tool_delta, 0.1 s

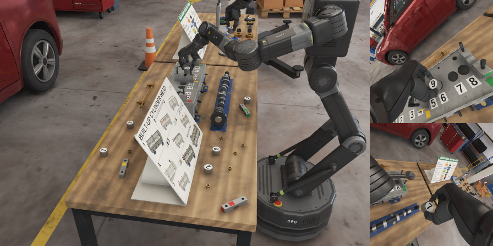R 217 522 1639, 0 100 0, -48 0 88, 16, tips 16 25 125, 16 66 125, 7 45 63, -10 43 56, -22 42 51. L 0 702 1575, 0 100 0, 98 0 -18, 16, tips 15 -24 124, 15 -66 125, 6 -45 63, -10 -43 56, -22 -42 51. Base. Camera 860, -1 55 84, 100 1 0

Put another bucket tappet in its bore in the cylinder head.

R500500500500500500485t501518495i501483494m500499500r500499500l501499500 L499500505501500500485t501483496i503517495m500500500r500500500l500500500 B500500500
